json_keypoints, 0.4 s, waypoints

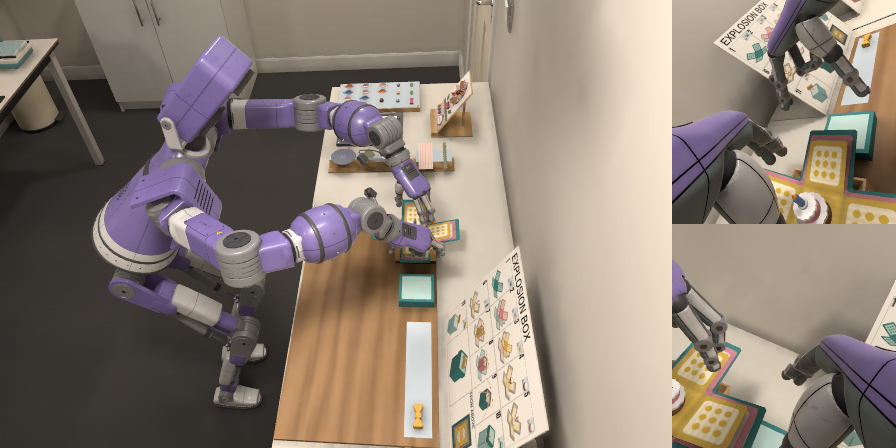R 661 -226 147, 2 25 -97, 100 -8 0, 96, tips 15 -12 123, 23 102 125, 6 106 126, -10 40 66. L 664 -91 146, 4 -5 -100, -62 78 -7, 92, tips 15 7 124, 24 -101 126, 6 -100 125, -10 -40 66. Base. Camera 597 -1232 1269, -8 70 -71, 100 2 -10
{"right": {"points": [658.9, -256.6, 262.9, 603.2, -221.8, 146.9, 718.9, -230.8, 146.7], "thumb": [14.8, -12.4, 122.9], "index": [23.4, 102.1, 125.5], "middle": [6.2, 105.8, 125.5], "ring": [-9.9, 40.3, 65.7]}, "left": {"points": [658.8, -84.9, 265.8, 628.8, -47.5, 142.3, 698.7, -135.4, 149.9], "thumb": [15.3, 7.1, 124.0], "index": [24.2, -100.8, 125.5], "middle": [6.5, -99.9, 125.4], "ring": [-9.8, -39.9, 66.0]}, "base": [0.0, 0.0, 0.000]}

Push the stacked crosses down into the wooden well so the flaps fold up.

{"right": {"thumb": [15.6, -12.8, 123.2], "index": [23.7, 106.0, 123.9], "middle": [6.2, 106.0, 125.5], "ring": [-9.9, 40.5, 65.4]}, "left": {"points": [658.9, -84.7, 265.7, 637.2, -57.4, 143.1, 690.3, -124.7, 148.8], "thumb": [14.3, -15.9, 125.0], "index": [21.2, -88.8, 127.5], "middle": [3.5, -83.9, 125.4], "ring": [-9.8, -39.8, 65.9]}}
